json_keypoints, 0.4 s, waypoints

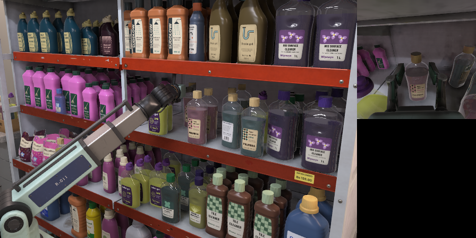R 770 -205 1300, 98 19 0, 19 -98 0, 57. Base. Camera -413 -1030 1530, 78 57 -25, 59 -81 0
{"arm": {"points": [651.9, -227.0, 1300.4, 762.7, -166.8, 1300.2, 777.0, -242.7, 1300.4]}, "base": [0.0, 0.0, 0.000]}

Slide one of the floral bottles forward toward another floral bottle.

{"arm": {"points": [727.8, -212.8, 1300.4, 837.2, -150.2, 1300.2, 853.2, -225.8, 1300.4]}, "base": [0.0, 0.1, 0.000]}
